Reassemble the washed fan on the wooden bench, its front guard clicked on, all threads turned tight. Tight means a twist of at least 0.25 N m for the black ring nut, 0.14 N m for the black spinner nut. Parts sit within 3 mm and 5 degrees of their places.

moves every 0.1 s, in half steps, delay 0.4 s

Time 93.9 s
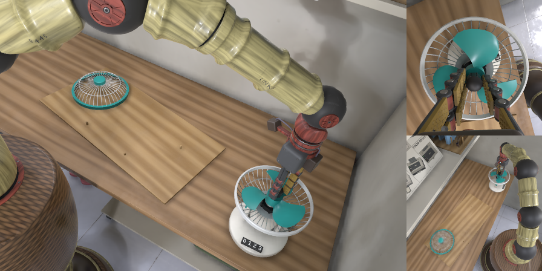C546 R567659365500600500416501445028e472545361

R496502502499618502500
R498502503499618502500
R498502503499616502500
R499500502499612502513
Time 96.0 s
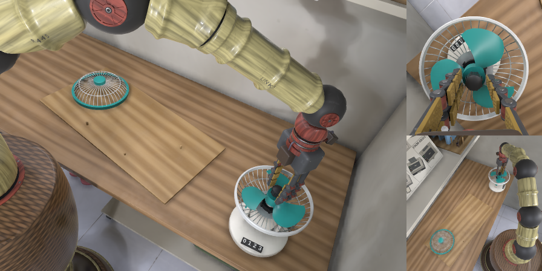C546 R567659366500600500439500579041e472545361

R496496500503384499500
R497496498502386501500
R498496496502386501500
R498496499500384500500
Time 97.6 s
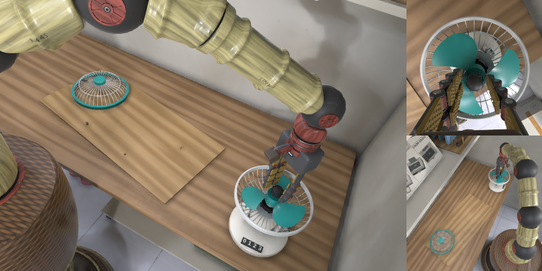C546 R567659366500600500565500424041e472545361

R497496498501384498500
R498496499500384500500
R498496499500384500479
R498496499502384501500
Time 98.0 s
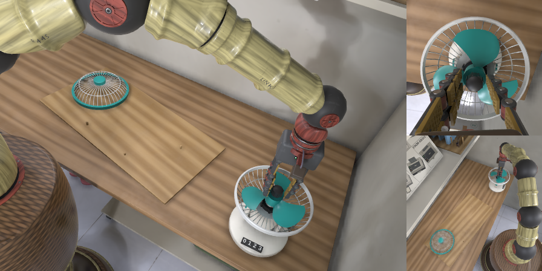C546 R567659366500600500600500493041e472545361

R497496498503392499500
R497496498501430498500
R496496500501470498500
hold
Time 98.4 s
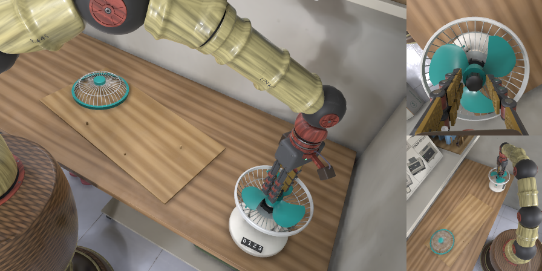C546 R567659366500600500575501567041e472546361

hold
hold
hold
R497498501500548500500
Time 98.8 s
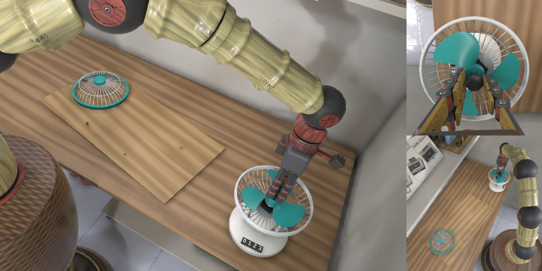C546 R567659366500600500541500591029e472545361

R496498500500594500500
R496498500500620500500
R496498500499622502500
R497498501499624502500
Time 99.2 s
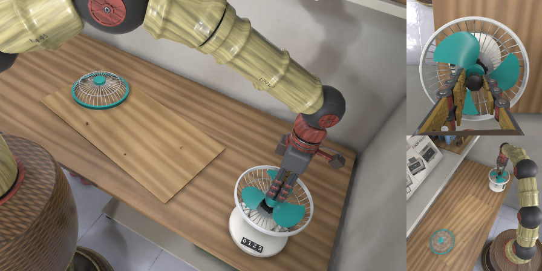C546 R567659366500600500542500591028e472545361

R497498501499624502500
R497498501499622502500
R496498500499622502500
R497498501499624502500
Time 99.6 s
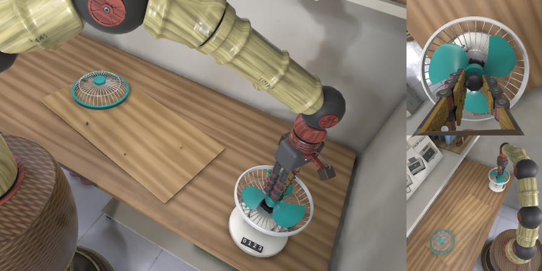C546 R567659366500600500594500533028e472545361

R497498501499624502500
R497498501499622502500
R497498501499622502500
R497498501499624502500
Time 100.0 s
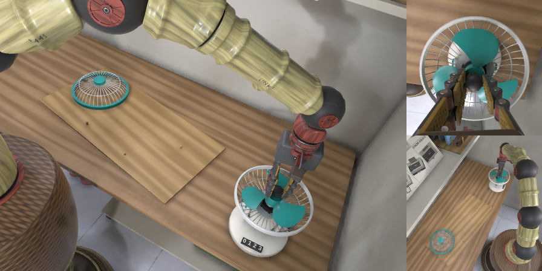C546 R567659366500600500588500453028e472545361

R497498501500624500500
R496498500498622499500
R497498501497622501500
R497498501497622501500
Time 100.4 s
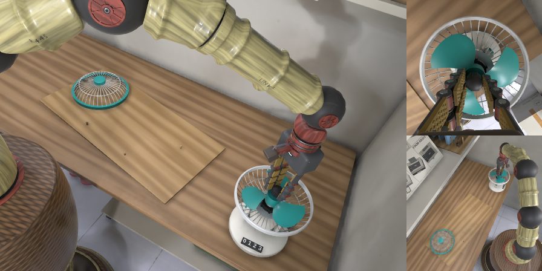C546 R567659366500600500524500403028e472546361

R497498501497624501500
R497498501497624501500
R497498501497622501500
R497498501499622502500
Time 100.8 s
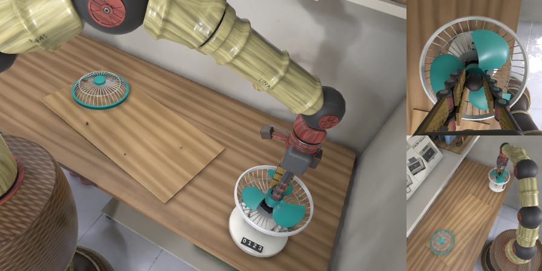C546 R567659366500600500444500417028e472546361

R497498501500622500500
R497498501500624500500
R497498501499624502500
R497498501499624502500
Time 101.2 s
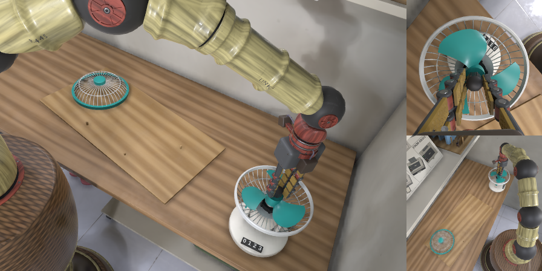C546 R567659366500600500401500486028e472546361

R497498501499618502513
R497496501500594500500
R497496501500564500500
R496496500500532500500
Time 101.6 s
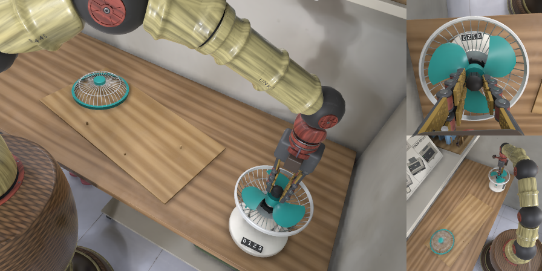C546 R567659366500600500423500564028e472546361

R497496498500512500500
hold
hold
hold
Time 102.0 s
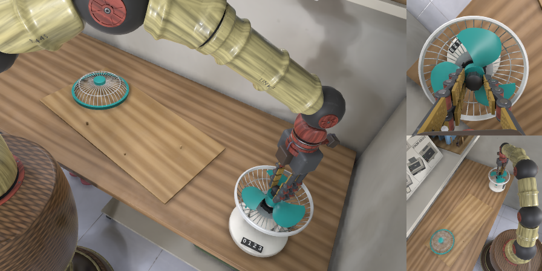C546 R567660366500600500471500596038e472546361

R497496498
hold
hold
hold
hold
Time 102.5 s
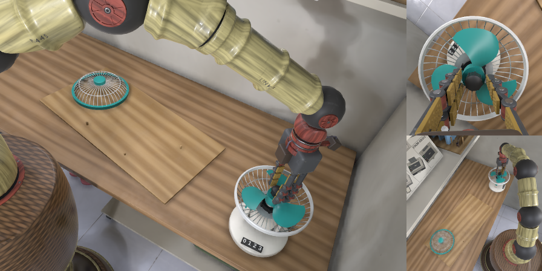C546 R567659366500600500473500596041e472546361

R497496498
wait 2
R496496500500456500500
R496496500500410500500
R497496498500384500500
R497496498500384500500
R497496498502384501500
R498496499502384501500
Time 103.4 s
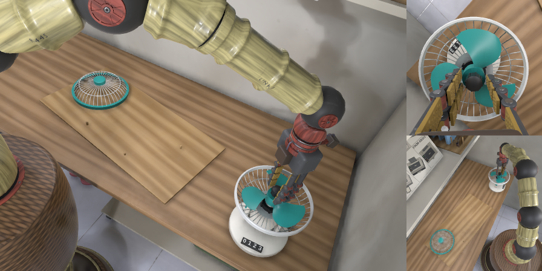C546 R567659366500600500447500585041e471545361

R498496499503382499500
R497496498503382499500
R497496498503384499500
R497496498500384500500
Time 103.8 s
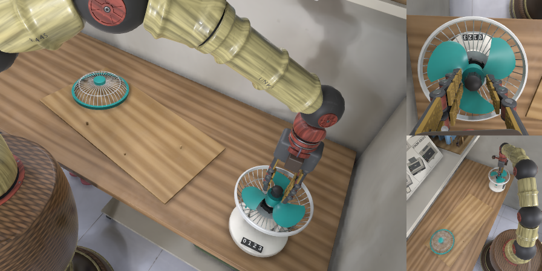C546 R567659366500600500402500521041e472545361

R497496498500384500500
R497496498500382500500
R497496498503384499500
R498496499503384499500
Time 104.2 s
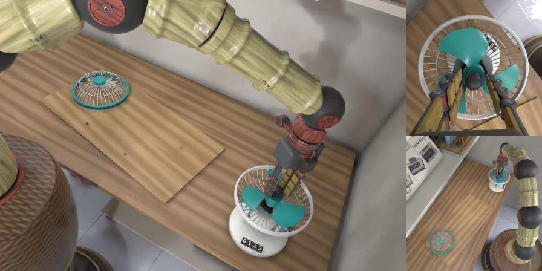C546 R567659366500600500417500444041e471545361

R497496498500384500500
R498496499500382500500
R498496499500382500500
R498496499503384499500
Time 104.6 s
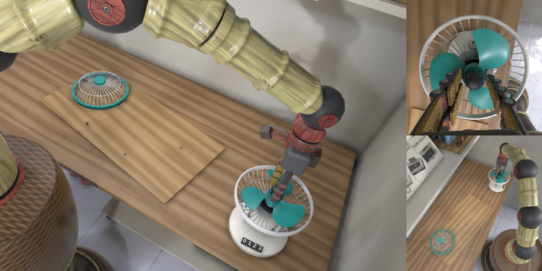C546 R567659366500600501483501401041e471545361

R497496498503384499500
R497496498502384501500
R497496498500382500500
R498496499501382498500
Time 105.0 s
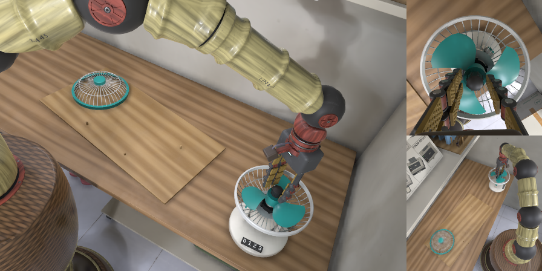C546 R567659366500600500560500420041e472545361

R498496499501384498500
R497496498501384498500
R497496498500384500500
R497496498502384501479
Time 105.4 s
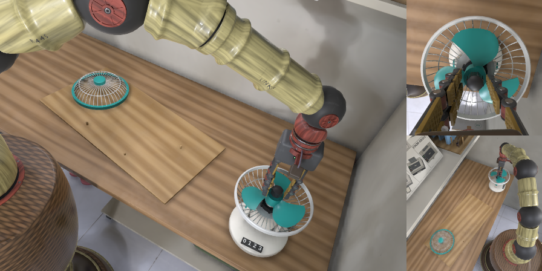C546 R567659366500600500599500489041e472545361

R498496499502384501500
R498498499503390499500
R498496499501428498500
R496496500500470500500
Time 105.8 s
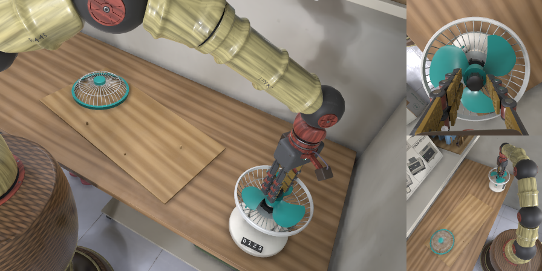C546 R567659366500600500577500563041e472545361

R496494500500494500500
R496496500
hold
hold
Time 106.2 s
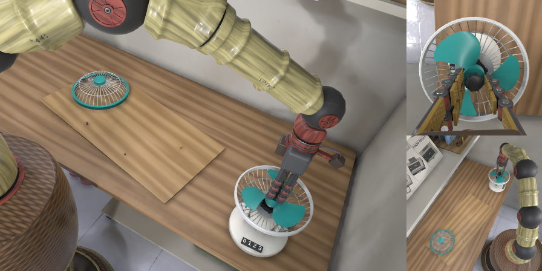C546 R567659366500600500535500593029e472545361

hold
R497498498500544500500
R497498498500588500490
R497500498500612500500
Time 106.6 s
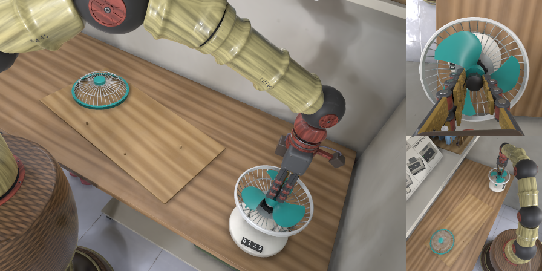C546 R567659366500600500535500594028e471545361

R496500500498614499500
R496500500497614501500
R496500500499614502500
R494500499499614502500
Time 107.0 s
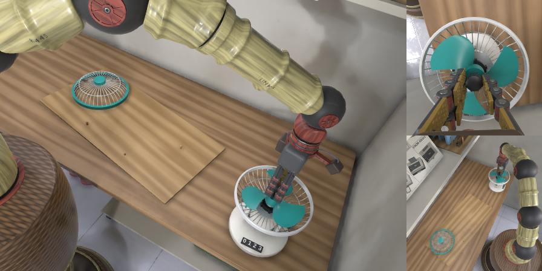C546 R567659366500600500574500567028e472545361

R494500499499614502500
R494500499499614502500
R494500499499614502500
R494500499499614502500
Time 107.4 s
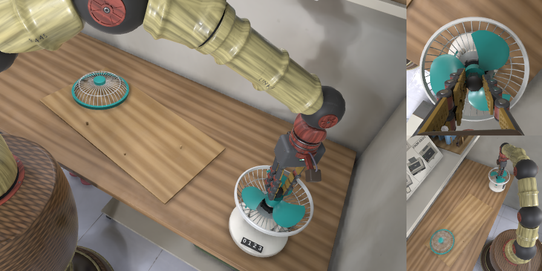C546 R567659366500600500600500495028e471545361

R494500499499612502500
R494500499499612502500
R494500499499614502500
R494500499499614502500
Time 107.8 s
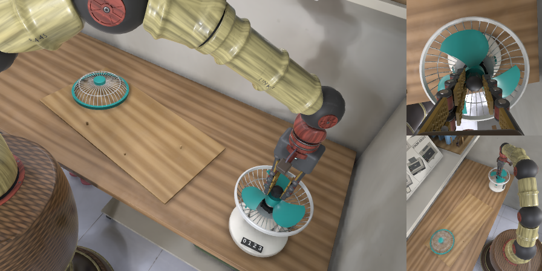C546 R567659366501600500567500426028e471545361

R493500501499614502500
R493500501499614502500
R493500501499614502500
R493500501499614502500
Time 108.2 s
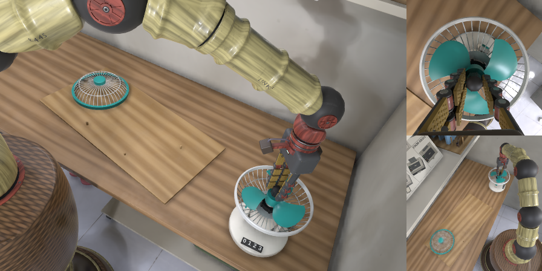C546 R567659366501600500496500400028e471545361

R493500501499614502500
R495500502501614503500
R495500502501612503500
R495500502501612503500
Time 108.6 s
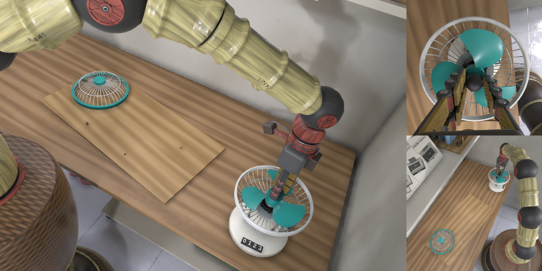C546 R567660365501600500426501433028e471545361

R495500502501614503500
R495500502501614503500
R495500502501614503500
R495498502501614503500
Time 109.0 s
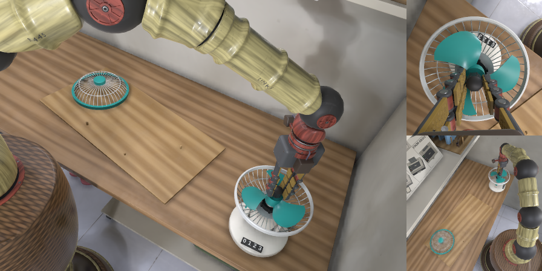C546 R567660365501600500400501504028e471545361

R496498500501610503513
R496496500501588503500
R497496501501560503500
R497496501502530501500
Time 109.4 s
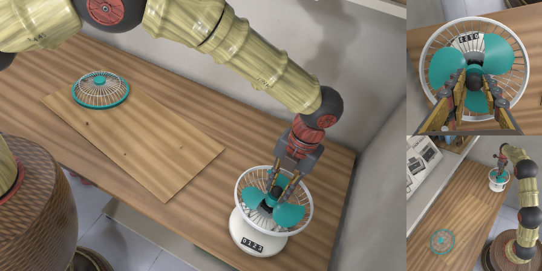C546 R567660366501600500432501574028e471545361

R498496499500512500500
R498496496500502500500
hold
R497496498
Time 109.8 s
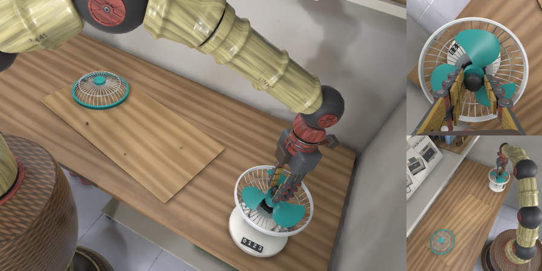C546 R567660366500600500472500596041e472546361

hold
hold
R497496498500454500500
R498496499500410500500
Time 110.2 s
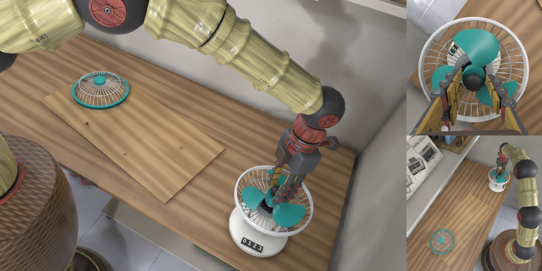C546 R567660366500600500473500596041e472546361

R498496499503384499500
R498496499503384499500
R497496498502384501500
R497496498500384500500
R497496498501382498500
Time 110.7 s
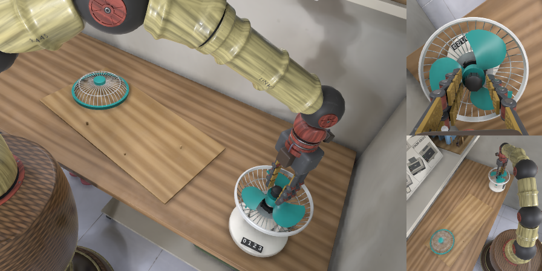C546 R567660366500600500431500572041e472546361

R497496498503382499500
R497496498502382501500
R497496498500384500500
R498498499500384500500
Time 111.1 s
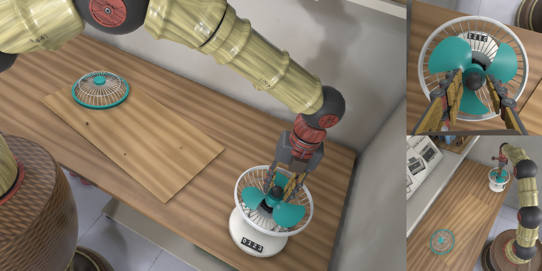C546 R567660366500600500400500500041e471545361

R496496500502384501500
R497496498502382501500
R497496498503382499500
R497496498501382498500
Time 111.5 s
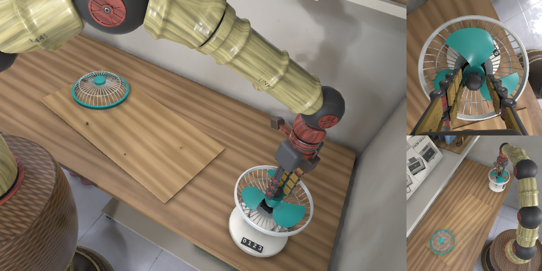C546 R567660366500600500431500428041e471545361

R497496498501384498500
R498496499500384500500
R498496499502384501500
R498498499502382501500
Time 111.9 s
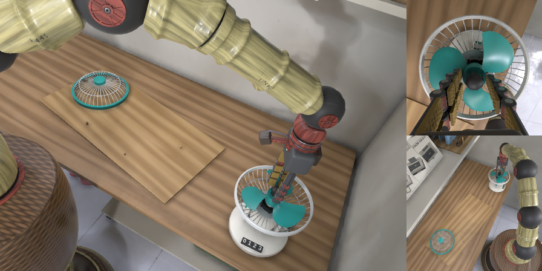C546 R567660366500600500505500400041e471545361

R498496496503382499500
R497496498501382498500
R497494498501384498500
R497496501500384500500
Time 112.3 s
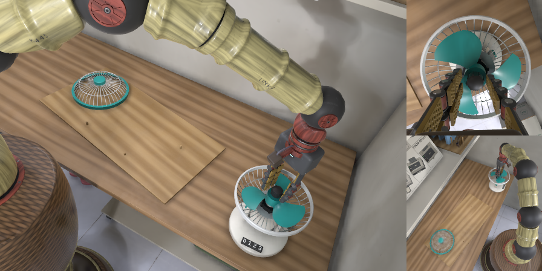C546 R567660366500600500575500434041e472546361

R498496499500384500500
R498498499502382501500
R497496498503382499479
R497496498503384499500
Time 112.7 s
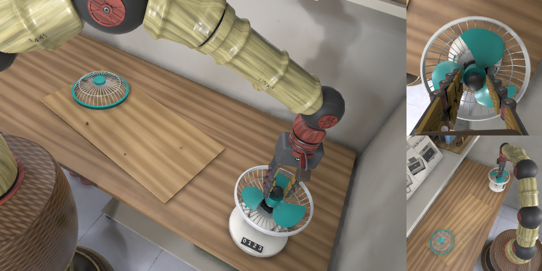C546 R567659366500600500600500509041e472545361

R497494498501392498500
R497496498500428500500
R497496501500468500500
R498498499
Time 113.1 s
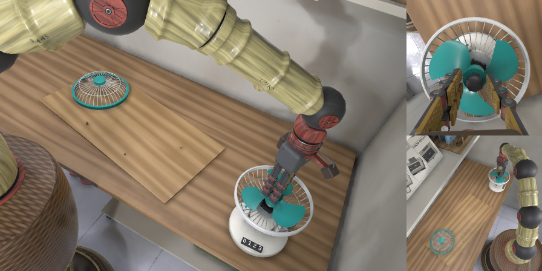C546 R567660366500600500562500578041e472546361

hold
hold
hold
hold
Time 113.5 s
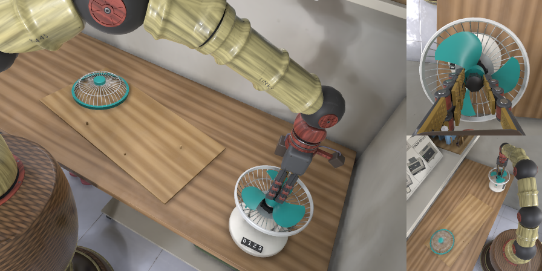C546 R567660366500600500533500594028e472546361

R497498498500544500500
R497500498498588499500
R497500498498612499500
R497500498498614499500
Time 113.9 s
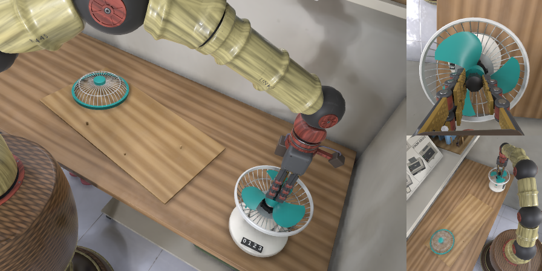C546 R567660366500600500534500594028e472546361

R497500498498614499500
R495500497497614501500
R495500497499614502500
R495500497499614502500
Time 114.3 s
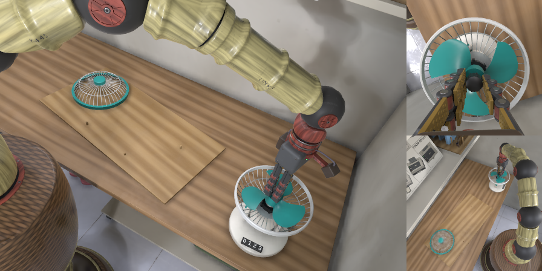C546 R567660366500600500585500553028e472546361

R495500497499614502490
R493500496499614502500
R493500496499614502500
R492500498499614502500
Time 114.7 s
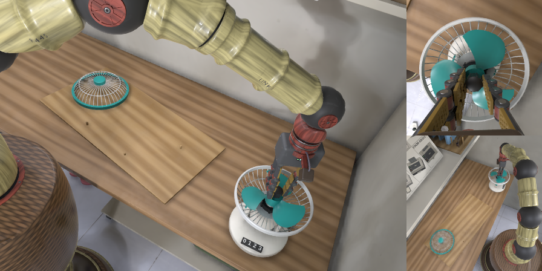C546 R567660366500600500597500477028e472546361

R492500498499614502500
R492500498499616502500
R491500500498616503500
R491500500498614503500
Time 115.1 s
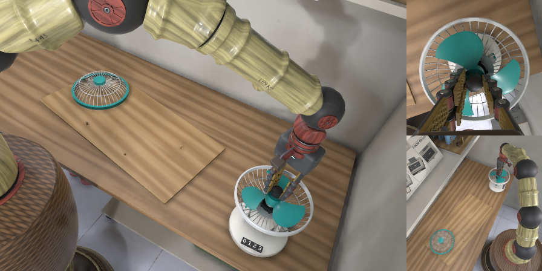C546 R568660366501600501553500415027e471545361

R491500500499614502500
R493500501499614502500
R493500501499614502500
R492500502499614502500
